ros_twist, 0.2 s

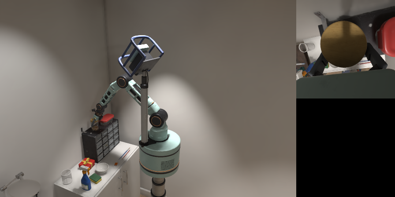R 496 466 1174, 31 30 -90, 70 -71 0, 73. Camera -1302 590 2107, 87 -33 -36, -35 -94 0

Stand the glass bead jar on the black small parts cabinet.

twist: {linear: {x: -0.004, y: 0.000, z: -0.022}, angular: {x: 0.00, y: 0.00, z: 0.00}}
gripper: {position: 0.063}
